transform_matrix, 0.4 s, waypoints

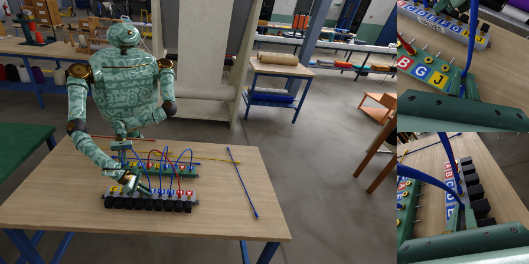R 642 -82 56, 39 64 -66, 86 -51 1, 11. L 390 -141 55, 70 -18 -69, -26 -97 0, 11. Base. Camera 1299 -269 870, -69 45 -56, 50 86 9
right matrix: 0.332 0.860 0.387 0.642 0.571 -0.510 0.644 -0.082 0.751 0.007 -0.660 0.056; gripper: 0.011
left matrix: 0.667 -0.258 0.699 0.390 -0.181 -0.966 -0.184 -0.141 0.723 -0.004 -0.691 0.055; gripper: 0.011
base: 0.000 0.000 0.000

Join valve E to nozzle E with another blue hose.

right matrix: 0.335 0.865 0.374 0.641 0.578 -0.502 0.643 -0.083 0.744 0.001 -0.668 0.035; gripper: 0.000
left matrix: 0.691 -0.261 0.674 0.389 -0.192 -0.965 -0.177 -0.141 0.697 -0.008 -0.717 0.044; gripper: 0.000
